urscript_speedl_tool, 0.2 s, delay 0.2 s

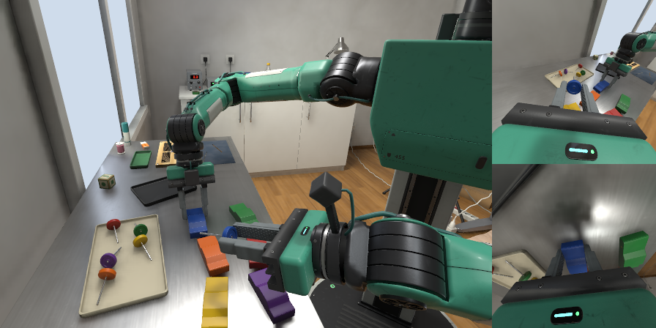R -122 402 591, 9 96 -28, 96 -1 26, 40. L -11 260 321, -85 24 46, 48 0 88, 29. Camera 1238, 1 41 91, 100 -2 0

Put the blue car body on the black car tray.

speedl(in_tool([-0.005, 0.000, -0.025, 0.00, 0.00, 0.00]), a=5) # right
rq_move(186) # right
speedl(in_tool([0.000, 0.000, 0.000, 0.00, 0.00, 0.00]), a=5) # left
rq_move(255) # left
